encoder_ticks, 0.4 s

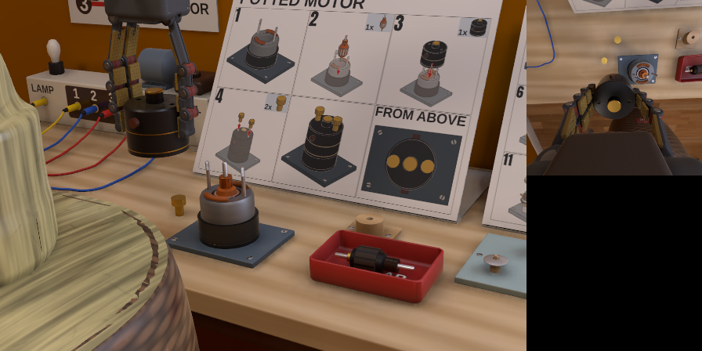R joints -17 -6 36 114 1 35 16, 413 120 159, -1 1 -100, 0 -100 -1, 74. Torso joints 265. Camera -253 -459 411, 78 51 -36, 53 -85 -5
1858,1980,2462,3348,2063,2450,2229,74,265

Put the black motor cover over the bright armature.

1979,2000,2469,3335,2046,2439,2122,64,265
